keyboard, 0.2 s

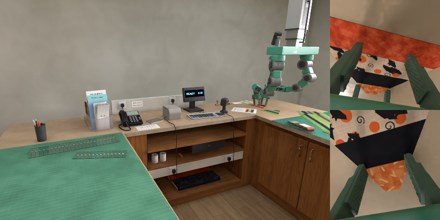R 1315 675 2833, -19 98 -9, -42 1 91, 62. L 1208 673 2783, 19 98 9, -43 0 90, 72. Base. Camera 688, 0 26 97, 100 0 0

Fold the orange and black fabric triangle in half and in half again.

R> f7 s1 L> f7 x14
